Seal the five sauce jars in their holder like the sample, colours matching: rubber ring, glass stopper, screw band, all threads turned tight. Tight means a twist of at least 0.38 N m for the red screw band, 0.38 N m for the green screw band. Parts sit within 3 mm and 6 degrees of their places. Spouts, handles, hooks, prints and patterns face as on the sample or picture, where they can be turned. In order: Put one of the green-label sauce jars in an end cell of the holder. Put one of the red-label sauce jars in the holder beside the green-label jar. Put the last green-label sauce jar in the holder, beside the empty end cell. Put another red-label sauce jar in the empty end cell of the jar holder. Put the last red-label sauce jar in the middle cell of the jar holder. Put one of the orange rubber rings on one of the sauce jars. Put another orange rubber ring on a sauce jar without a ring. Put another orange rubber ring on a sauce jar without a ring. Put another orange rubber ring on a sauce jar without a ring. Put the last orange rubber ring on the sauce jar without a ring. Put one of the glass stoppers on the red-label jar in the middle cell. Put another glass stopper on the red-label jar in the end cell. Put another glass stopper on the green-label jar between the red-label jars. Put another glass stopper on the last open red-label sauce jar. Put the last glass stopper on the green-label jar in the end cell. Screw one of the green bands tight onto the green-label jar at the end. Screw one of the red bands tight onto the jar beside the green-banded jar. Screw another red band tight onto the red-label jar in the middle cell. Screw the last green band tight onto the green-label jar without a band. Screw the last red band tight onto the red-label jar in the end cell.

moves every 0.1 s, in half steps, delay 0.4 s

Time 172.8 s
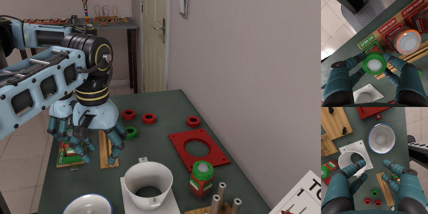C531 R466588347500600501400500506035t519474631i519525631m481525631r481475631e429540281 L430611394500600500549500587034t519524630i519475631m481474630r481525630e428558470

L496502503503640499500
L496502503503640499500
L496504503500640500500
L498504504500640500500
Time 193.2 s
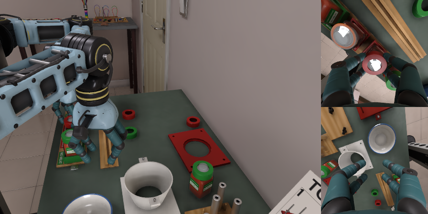C531 R466588347500600501400500506035t519474631i519525631m481525631r481475631e429540281 L425611414499600500586500448034t520525630i519475631m481475631r481525631e419555490

L497504501498630499500
L497504501498634499500
L497504501498636499500
L497502501500638500500
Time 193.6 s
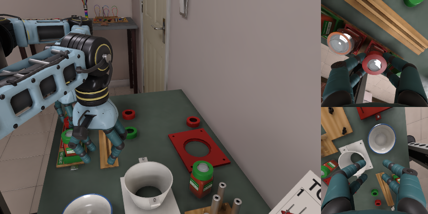C531 R466588347500600501400500506035t519474631i519525631m481525631r481475631e429540281 L425611414499600500561501420034t520525630i519475631m481475631r481525631e419554489

L499502502500638500500
L499502502500638500500
L499504502498638499500
L497502501498638499500
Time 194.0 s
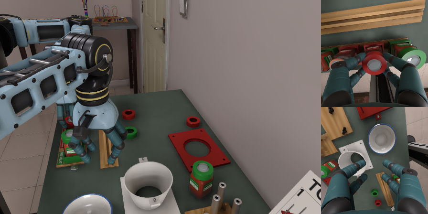C531 R466588347500600501400500506035t519474631i519525631m481525631r481475631e429540281 L425611414500600500494500400034t520525630i519475631m481475631r481525631e419554489

L497502501498632499500
L497502501500624500500
L499502502500612500500
L499504502500598500500
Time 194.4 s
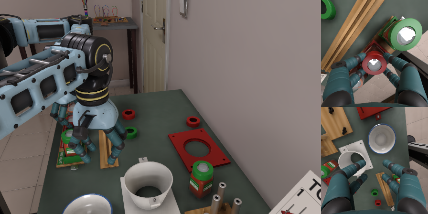C531 R466588347500600501400500506035t519474631i519525631m481525631r481475631e429540281 L425611414500600500429500429034t520525630i519475631m481475631r481525631e419553489

L499504502499582502500
L499502502499566502500
L499502502500556500500
L499504502500550500500
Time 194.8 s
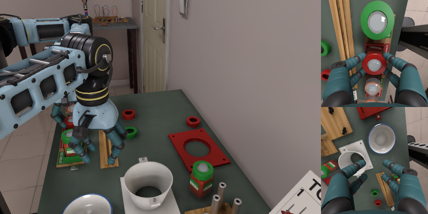C531 R466588347500600501400500506035t519474631i519525631m481525631r481475631e429540281 L425612414500600500401500483034t520525630i519475631m481475631r481525631e419553489

L499504502500548500500
L499504502500548500500
L499504502500548500500
L499502502500548500500
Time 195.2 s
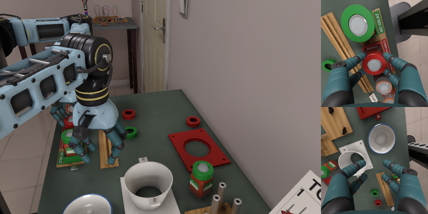C531 R466588347500600501400500506035t519474631i519525631m481525631r481475631e429540281 L425612414500600500401500513034t520525630i519475631m481475631r481525631e419552490

L499502502500548500500
L497504501499548502500
L497504501499544502500
L497500501500490500500
